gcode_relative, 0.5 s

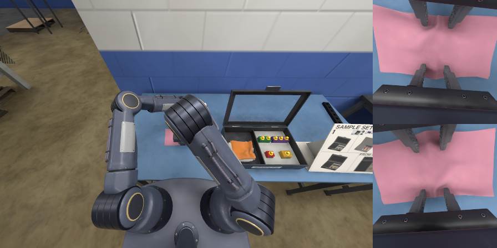R 417 20 15, 16 0 -99, -2 -100 0, 39. L 515 20 16, -15 0 -99, 2 100 0, 39. Base. Head 0 54. Camera 45 1 743, 58 0 -81, 0 -100 0

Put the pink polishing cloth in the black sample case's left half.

T1 G91 G1 X0.0 Y0.7 Z-0.9 A0.0 B0.0 C0.0 S34.3
T2 G91 G1 X-0.7 Y0.6 Z0.0 A0.1 B-0.2 C0.0 S34.4
